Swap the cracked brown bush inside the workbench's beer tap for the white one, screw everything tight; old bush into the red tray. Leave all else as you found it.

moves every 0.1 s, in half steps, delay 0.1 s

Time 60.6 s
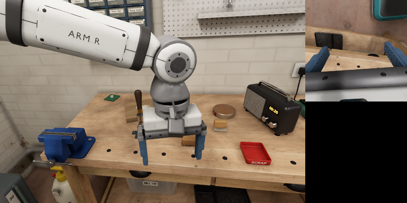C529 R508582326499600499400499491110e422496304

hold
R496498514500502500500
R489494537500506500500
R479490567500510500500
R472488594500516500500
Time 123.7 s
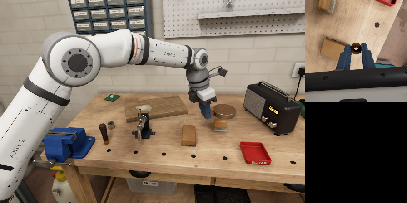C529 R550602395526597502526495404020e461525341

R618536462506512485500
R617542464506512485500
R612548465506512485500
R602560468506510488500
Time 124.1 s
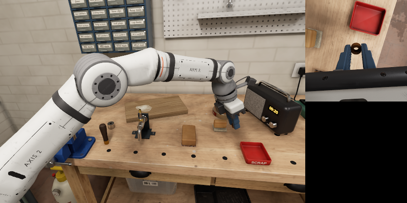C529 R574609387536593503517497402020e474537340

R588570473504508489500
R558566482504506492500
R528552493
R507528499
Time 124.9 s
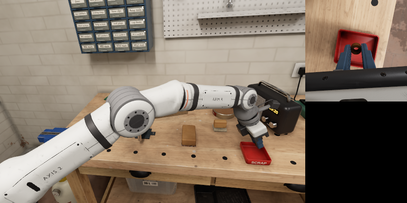C529 R593626381543590504511500401020e485555339

hold
R500518500500498500500
R500536500500496500500
R500550500500494500500
R500548500500492500500
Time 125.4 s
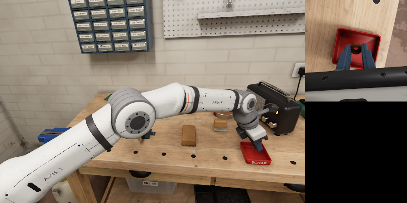C529 R593630381543590505512500401020e486556339

R500538500
R500524500
R498512501
hold
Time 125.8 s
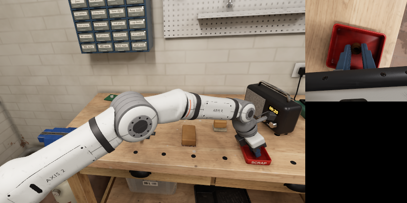C529 R593637381543590506515500401020e487559339

hold
R500502500500500500513
hold
hold
hold
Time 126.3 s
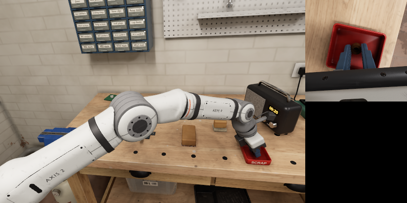C529 R593637381543590506515500401024e487559339

R500500500
hold
R500496500
R500476500
R495454504
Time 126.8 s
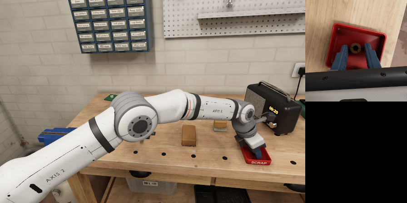C529 R593638381543590506515500401033e487559339

R477442519500496500500
R451446539501492502508
R428458560501490502500
R412470572501488502500
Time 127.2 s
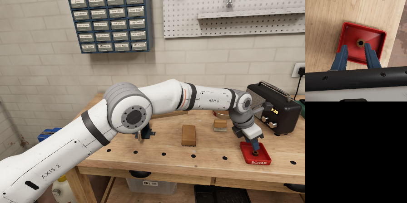C529 R588628385543590508518500402033e483551340

R403480580501486502500
R401486581501484502500
R401488581502482503500
R399490582502480503500
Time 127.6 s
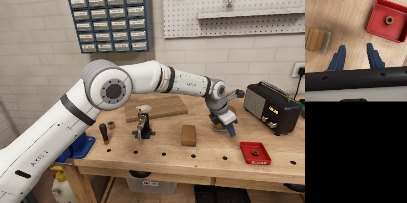C529 R570623400541590513527501404041e472539345

R399490582503480500500
R399492582503480500500
R401494581504480502500
R401496581504480502500
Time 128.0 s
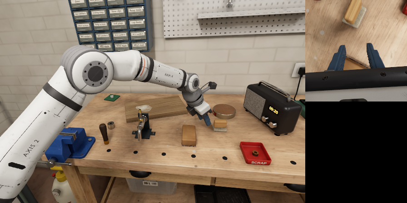C529 R549621417539590520540503409041e461531350

R401496581503478500500
R399494582503478500500
R401496581504478499500
R401496581504478499500
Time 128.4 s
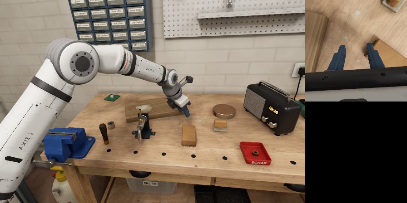C529 R529620434535590527553505416041e452528355

R398498581504478499500
R399498582506478498500
R399498582505476496500
R399498582505476496500
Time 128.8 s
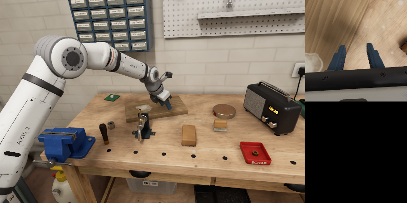C529 R509620451531588535566506425041e443527361

R399500582505478496500
R401500581508478497500
R401500581506478495500
R400500580506480495500
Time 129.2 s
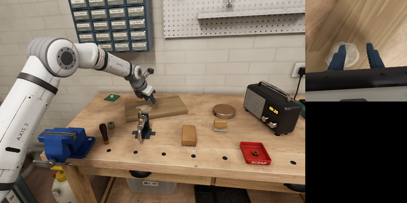C529 R488619468528586543577506437041e435528367

R399502582506480495500
R401502581506480495500
R401502581506482495500
R400504580506482495500
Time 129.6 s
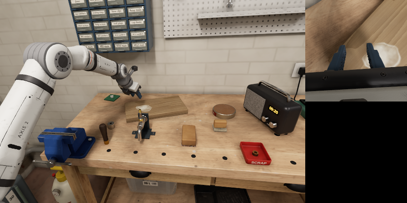C529 R468620485524583550586505449041e427533375

R400506580506482495500
R400506580506484495500
R400510580505484493500
R401512578505486493500
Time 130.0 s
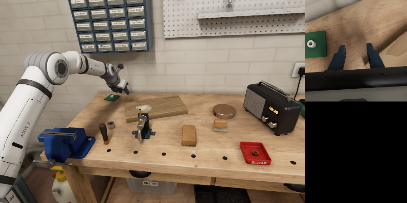C529 R448621501521580556591504460041e418541383

R406516577506486495500
R414520571506488495500
R434528552505492496500
R461528531503496498500
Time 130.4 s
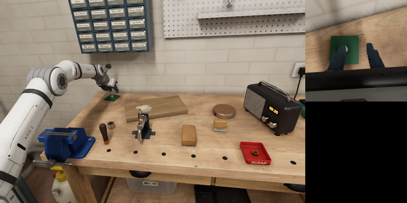C529 R428624517519578560595501469041e409556392

R484518512
hold
hold
hold
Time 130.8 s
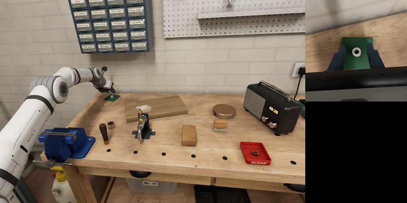C529 R423629521519577561596500471041e407563395

hold
hold
R500514503
R500530503
R500538503
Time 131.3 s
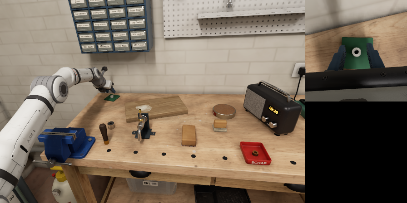C529 R423629521519577561596500471041e407563395

R500530503
R500518500
hold
hold
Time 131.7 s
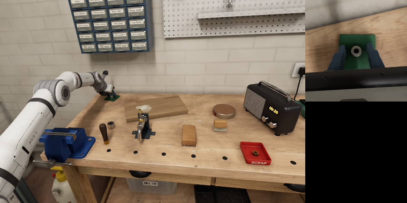C529 R423636522519577561596500471041e407567396

R500498500500500500469
hold
hold
hold
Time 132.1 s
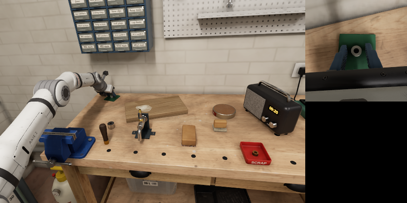C529 R423636522519577561596500471031e407567396

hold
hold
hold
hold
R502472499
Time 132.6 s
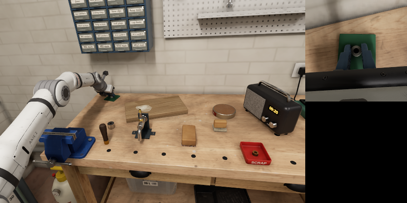C529 R423636522519577561596500471020e407567396

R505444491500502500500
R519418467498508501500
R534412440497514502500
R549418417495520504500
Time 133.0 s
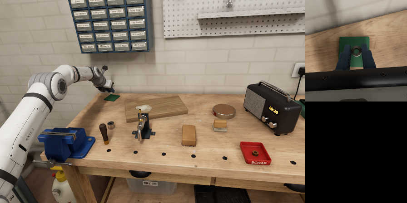C529 R425624518520577560594501467021e407559393

R555432402494522502500
R561446393496524501500
R564454391496526501500
R564460388496528501500
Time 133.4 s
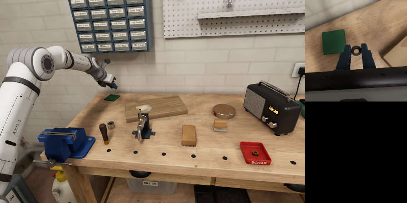C529 R437611498528579555588501453020e410536381

R566466387496528501500
R567470385497528500500
R567472385497530500500
R567476385499530498500
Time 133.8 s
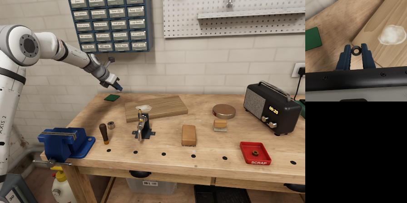C529 R450604475537580547578501437020e413520366

R567478385499530498500
R568480383500528497500
R568482383500528497500
R568484383502526496500
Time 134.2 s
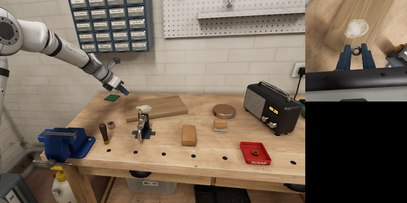C529 R463599451547579539564500423020e414509351

R567486385502524496500
R566490387502522496500
R564494393500518497500
R548502419500514497500
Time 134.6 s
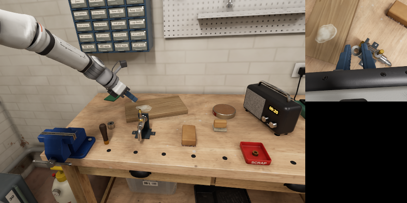C529 R476597428555577533551501414020e415502337

R529510449
R513510477499504498500
R507504492
R503500498
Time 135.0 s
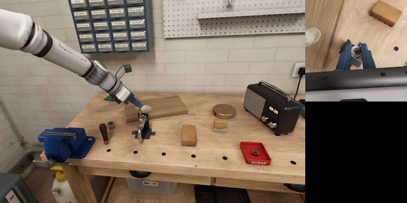C529 R482598418557577530546500411020e416500331

hold
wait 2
R498508501
R500518503
R501522502
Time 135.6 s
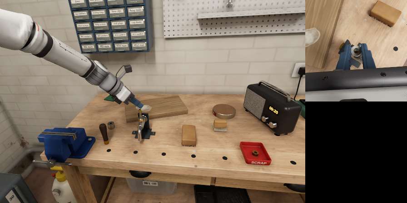C529 R482598418557577530546500411020e416500331

R500520500
hold
hold
R500500500
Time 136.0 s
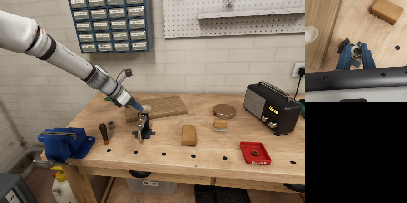C529 R482602418557577530546500411020e417501333

hold
R500502500
R500514500
R500528500
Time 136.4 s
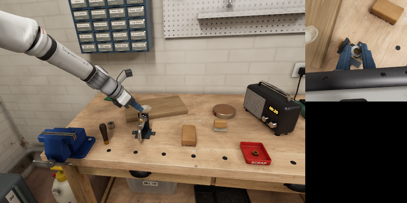C529 R482602418557577530546500411020e417501333

R500538500
R500538500
R500530500
R500522500
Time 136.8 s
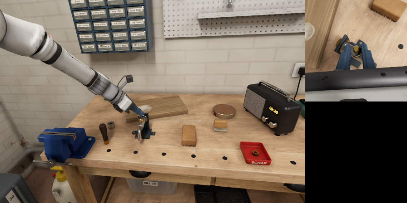C529 R482609418557577530546500411020e419503337

hold
R500504500
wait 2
R500500500
hold
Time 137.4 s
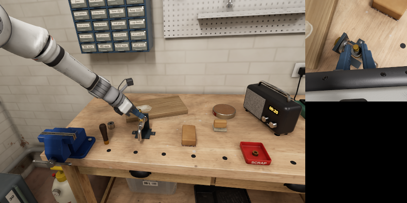C529 R482611418557576530546500411020e419503338

hold
hold
R500500500500500500513
hold
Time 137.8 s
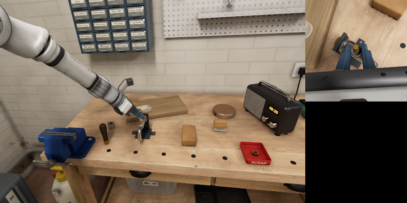C529 R482611418557577530546500411020e419503338

hold
hold
R500490500
R500470500
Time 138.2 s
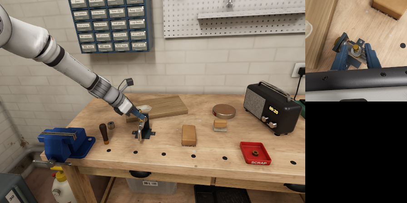C529 R482611418557577530546500411033e419503338

R500446500
R496430501497498502500
R476434509492494509521
R437460530482490519500
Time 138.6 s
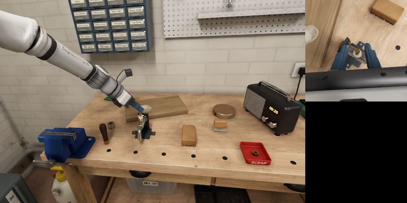C529 R481600419556578529547499412033e417501333

R400494548473484527500
R381530559468478533500
R380554555467476539500
R386572550468474543500
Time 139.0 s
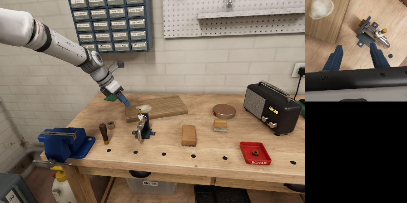C529 R461600428537591519558494418054e414502337

R397586544470474542500
R415600534474476538500
R439600523482480532500
R466584512489486522500
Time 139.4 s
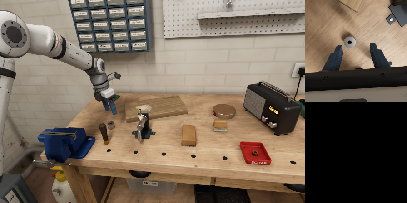C529 R442618436508600503572496431054e416511354

R487556503494492512500
R497528500497498505500
hold
hold
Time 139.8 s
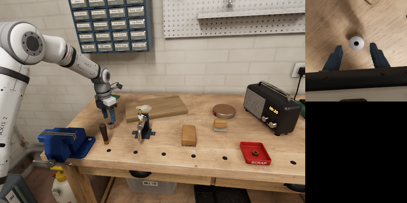C529 R439628437500600499575499434054e419518362

hold
R502522499
R502542499
R500554500
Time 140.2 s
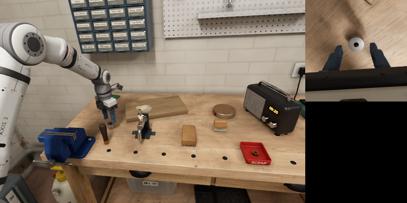C529 R439631437500600499575499434054e419518363

R500544500
R499528498
hold
hold
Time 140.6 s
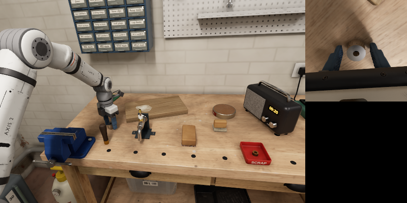C529 R439638437500600499575499434054e420522367

R500498500500500500469
hold
hold
hold
hold
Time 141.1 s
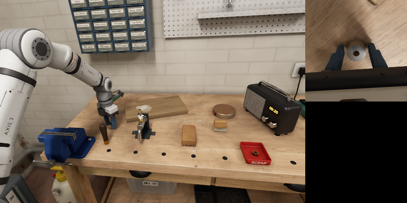C529 R439638437500600499575499434043e420522367

hold
hold
hold
R502476499
R503448498
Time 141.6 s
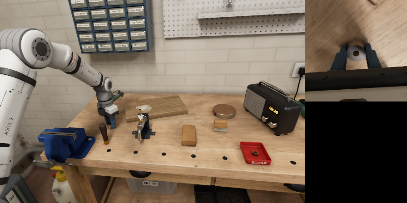C529 R439638437500600499575499434033e420522367

R513414494500504500500
R527396486500506500500
R547390478500508500500
R562396472500508500500
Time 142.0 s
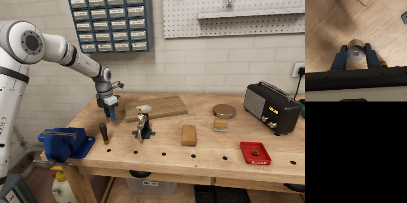C529 R442623436500600499574499432033e419516360

R572408466500510500500
R581418461500510500500
R592428458500510500500
R598440456500508500500
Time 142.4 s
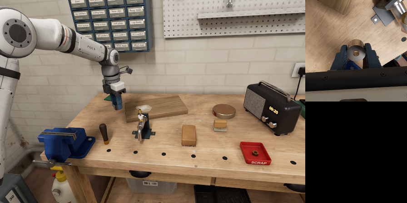C529 R456604429500600500569500428033e423510350

R601458453499508498500
R596478454499508498500
R568506467
R538526483500502500500
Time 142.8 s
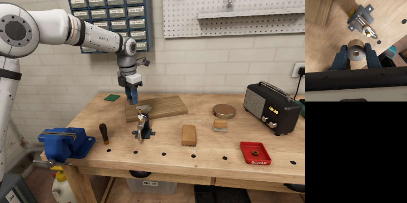C529 R476595420500600500565500424033e429509344

R512524496
R503510498
hold
hold
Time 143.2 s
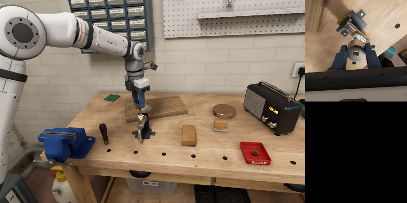C529 R481599418500600500564500423033e432510344

hold
R500512500
R500524500
R500534500
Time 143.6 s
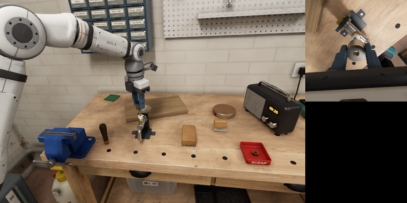C529 R481600417500600500564500423033e432510344

R500532500
R500530500
R500526500
R500528500
